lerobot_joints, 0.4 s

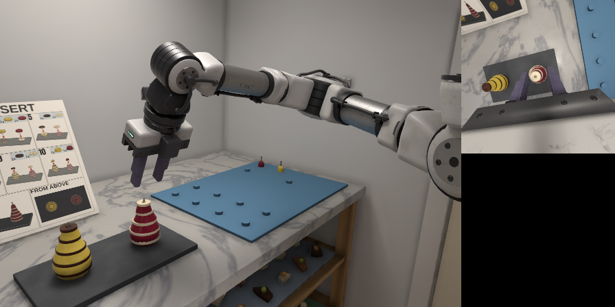R joints 27 97 -78 115 -105 96 84, 709 231 148, 43 3 -90, 5 -100 -1, 38. Torso joints 621. Base. Camera 174 530 352, 70 -67 -25, -69 -72 2
{"j1.pos": 26.8, "j2.pos": 96.6, "j3.pos": -77.7, "j4.pos": 114.6, "j5.pos": -104.5, "j6.pos": 95.6, "j7.pos": 83.6, "grip.pos": 34, "t1.pos": 621.5, "forward.pos": 0.0, "left.pos": 0.0, "turn_left.pos": 0.0}

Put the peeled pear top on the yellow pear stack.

{"j1.pos": 40.0, "j2.pos": 95.7, "j3.pos": -73.0, "j4.pos": 117.4, "j5.pos": -101.8, "j6.pos": 95.2, "j7.pos": 73.2, "grip.pos": 34, "t1.pos": 621.4, "forward.pos": 0.0, "left.pos": 0.0, "turn_left.pos": 0.0}
